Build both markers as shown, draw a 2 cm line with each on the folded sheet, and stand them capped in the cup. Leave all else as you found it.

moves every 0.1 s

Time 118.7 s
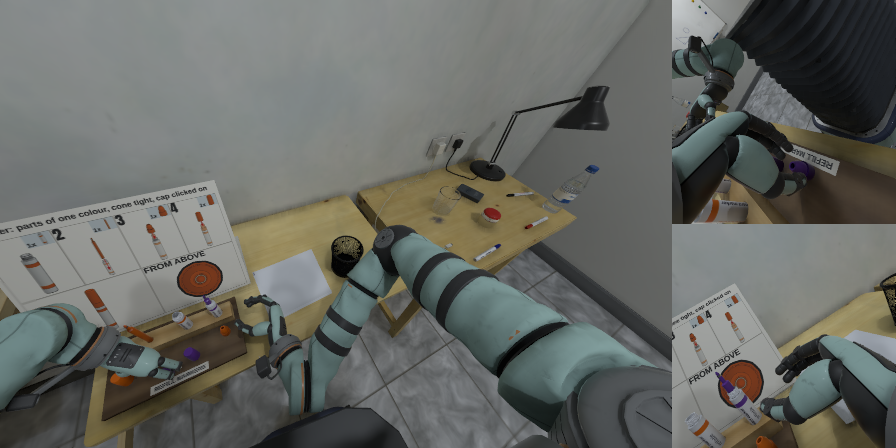C548 R459627297405524522523500597030t513518604i518561605m503561605e535579309 L421640271500600500400500506028t512481604i518441605m503441605e384594205

L501514500
L501510499
L501504499
hold
hold
Lt500497500i500502500m500503500
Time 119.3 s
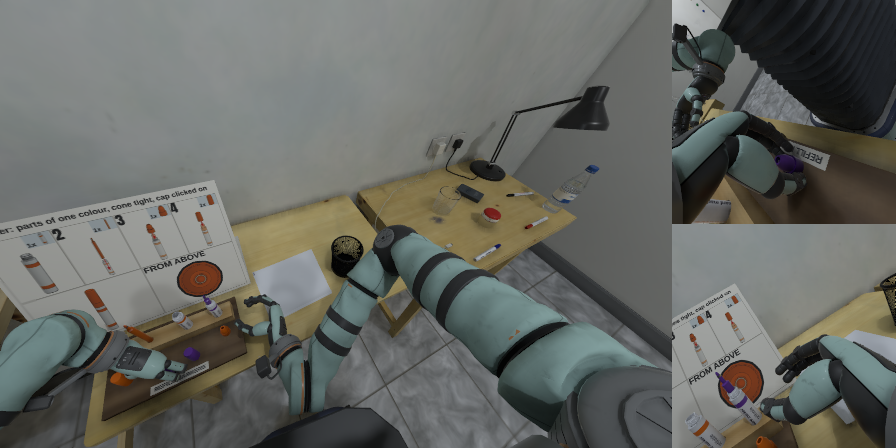C548 R459627297405524522523500597030t513518604i518561605m503561605e535579309 L421646271500600500400500506028t512481604i518441605m503441605e386597204

Lt500495500i500505500m500505500
Lm500505500
L501499499t500496500i500505500m500505500
Lt500496500i500505500m500505500
Li500505500m500505500
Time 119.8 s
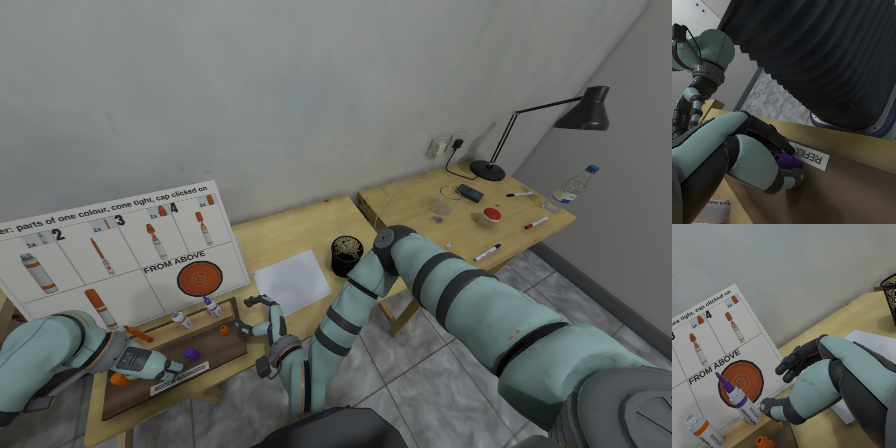C548 R459627297405524522523500597030t513518604i518561605m503561605e535579309 L421646271500600500400500506016t513476604i518447605m503447605e386597204

Lt500501500i500505500m500501500
Lt500497499i500501499m500501499
Lt501492498i500503499m500502499
Lt501490498m500502499
Lt501493498i500503499
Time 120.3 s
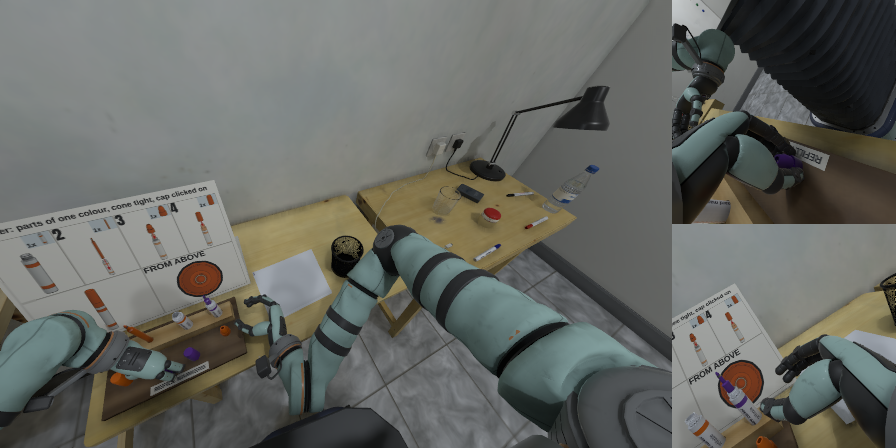C548 R459627297405524522523500597030t513518604i518561605m503561605e535579309 L421646271500600500400500506014t513475604i518448605m503448605e386597204

Lt500493498i500504498
Lt500494498m500503498
hold
hold
R496502501 L501490500
